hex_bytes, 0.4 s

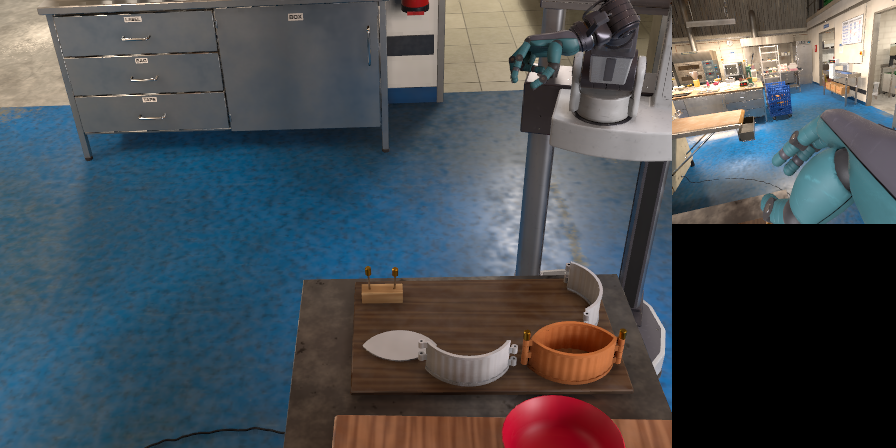R 355 721 1541, -51 66 -54, -82 -21 53, 29, tips 15 24 122, 24 68 123, 6 68 123, -9 31 78, -19 32 71. Base. Camera 2121, -3 57 82, 100 6 0

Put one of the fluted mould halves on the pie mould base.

7904598389A355A63FC2980180D8018007FF7F380C8008008018027F180580B7FF800800800
